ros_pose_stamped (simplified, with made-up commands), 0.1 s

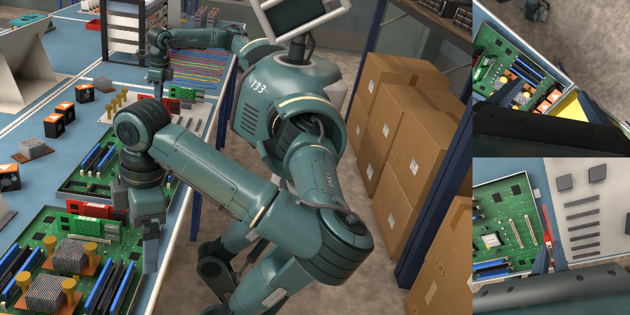R 360 -383 129, 0 0 -100, -21 -98 0, 11. L 351 408 219, 0 0 -100, -26 97 0, 110. Base. Camera 312 913 679, -16 -85 -50, -99 12 12
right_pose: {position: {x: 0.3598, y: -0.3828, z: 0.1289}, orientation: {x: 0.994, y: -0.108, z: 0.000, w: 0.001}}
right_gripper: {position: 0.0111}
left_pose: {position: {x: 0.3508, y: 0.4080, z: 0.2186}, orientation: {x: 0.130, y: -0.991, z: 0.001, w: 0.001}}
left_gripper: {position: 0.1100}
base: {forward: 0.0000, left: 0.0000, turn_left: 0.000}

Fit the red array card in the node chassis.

right_pose: {position: {x: 0.3774, y: -0.3386, z: 0.1119}, orientation: {x: 0.994, y: -0.108, z: -0.002, w: -0.003}}
right_gripper: {position: 0.0000}
left_pose: {position: {x: 0.3508, y: 0.4079, z: 0.2185}, orientation: {x: 0.130, y: -0.991, z: 0.001, w: 0.001}}
base: {forward: 0.0001, left: 0.0001, turn_left: 0.000}
